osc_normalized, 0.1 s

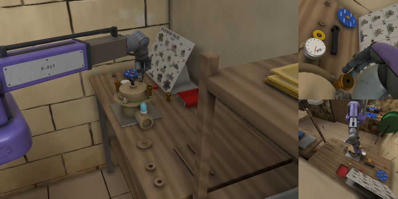R 715 201 146, -5 -9 -100, 59 80 -10, 33, tips 15 23 122, 24 71 123, 6 72 123, -9 31 78, -18 32 70. Base. Camera 89 -831 694, 48 73 -49, 83 -56 -4

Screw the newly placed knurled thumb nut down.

[0.000, 0.000, 0.000, -0.002, 0.000, 0.347, 0.29, 0.000, 0.000, 0.000, 0.000, 0.000, 0.000, 0.000, 0.000, 0.000, 0.000, 0.000, 0.000, 0.000, 0.000, 0.000, 0.000, 0.000, 0.000]
